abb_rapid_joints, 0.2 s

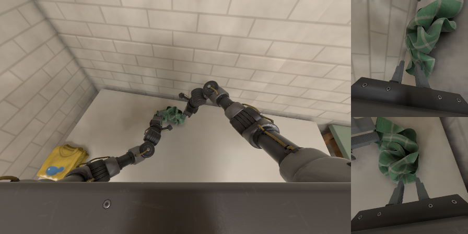R joints 49 6 -45 48 -66 -40 31, 603 -60 855, 12 29 -95, 93 -37 0, 30. L joints 18 13 -64 74 38 -23 -59, 599 94 853, 93 -15 -35, -34 5 -94, 27. Torso joints 890. Base. Head 0 57. Camera 120 0 1572, 54 0 -84, 0 -100 0
T_ROB_R: MoveAbsJ [48.6,5.5,-45.5,48.0,-65.9,-39.8,31.2], vmax, fine, tool0;
T_ROB_R: g_MoveTo 30.2;
T_ROB_L: MoveAbsJ [18.5,13.2,-64.0,74.3,38.0,-22.8,-58.6], vmax, fine, tool0;
T_ROB_L: g_MoveTo 27.3;
Set_torso [889.6];
Set_base [0.0,0.0,0.0];
Set_head [0.1,57.2];

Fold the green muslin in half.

T_ROB_R: MoveAbsJ [48.6,5.4,-45.7,47.3,-65.2,-39.5,30.5], vmax, fine, tool0;
T_ROB_L: MoveAbsJ [18.3,13.6,-64.1,75.1,38.2,-23.2,-58.9], vmax, fine, tool0;
